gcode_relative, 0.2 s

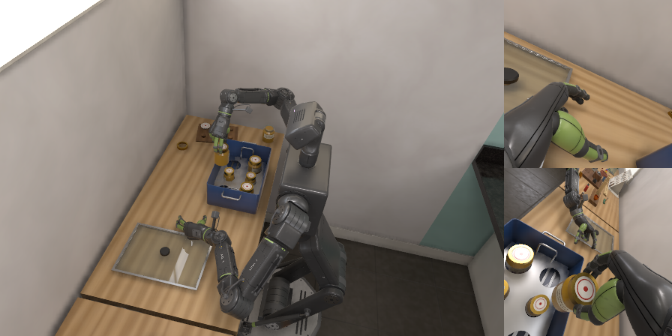R 395 -228 243, 0 0 -100, 13 99 0, 51, tips 15 13 124, 24 80 125, 6 79 125, -10 43 56, -22 42 51. L 442 59 55, 32 -84 -44, -93 -35 1, 90, tips 15 6 124, 23 -99 125, 6 -99 125, -10 -40 66, -21 -39 60. Base. Camera 88 1067 1348, 9 -73 -68, -98 -20 9

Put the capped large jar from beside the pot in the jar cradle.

T1 G91 G1 X-11.0 Y-33.3 Z-1.3 A-0.3 B-0.4 C13.3 S35.7
